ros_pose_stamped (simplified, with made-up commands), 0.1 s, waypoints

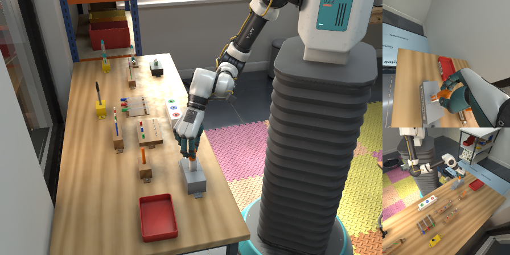R 415 -362 123, 1 0 -100, 100 -8 1, 14, tips 15 30 124, 24 59 126, 6 60 125, -10 42 56, -22 41 51. Base. Camera 1201 -44 804, -76 -31 -57, -37 93 -1
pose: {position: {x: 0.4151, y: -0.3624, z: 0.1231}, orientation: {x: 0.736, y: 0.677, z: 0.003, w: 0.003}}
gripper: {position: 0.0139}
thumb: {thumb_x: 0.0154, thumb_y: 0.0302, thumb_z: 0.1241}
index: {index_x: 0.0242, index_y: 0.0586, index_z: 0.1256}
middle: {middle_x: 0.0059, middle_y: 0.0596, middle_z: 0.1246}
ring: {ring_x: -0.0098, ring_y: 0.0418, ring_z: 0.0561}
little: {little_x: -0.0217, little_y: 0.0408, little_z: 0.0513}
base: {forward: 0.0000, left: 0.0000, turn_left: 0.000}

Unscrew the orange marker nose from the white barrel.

pose: {position: {x: 0.4150, y: -0.3634, z: 0.1234}, orientation: {x: 0.433, y: 0.901, z: 0.002, w: -0.001}}
gripper: {position: 0.0003}
thumb: {thumb_x: 0.0172, thumb_y: 0.0492, thumb_z: 0.1177}
index: {index_x: 0.0219, index_y: 0.0479, index_z: 0.1216}
middle: {middle_x: 0.0056, middle_y: 0.0521, middle_z: 0.1213}
ring: {ring_x: -0.0099, ring_y: 0.0421, ring_z: 0.0557}
little: {little_x: -0.0212, little_y: 0.0406, little_z: 0.0522}
base: {forward: 0.0001, left: 0.0003, turn_left: 0.001}
